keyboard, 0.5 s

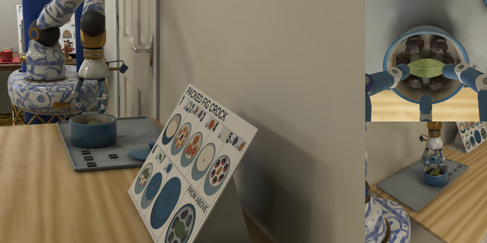R -260 425 1787, 0 100 0, -27 0 -96, 49, tips 0 -33 147, 28 16 147, -28 16 147. Base. Camera 1341, 0 25 97, 100 -1 0

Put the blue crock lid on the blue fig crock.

> d11 s8 k1 e3 l1 x1 thumb 0 1 0 middle 1 0 0
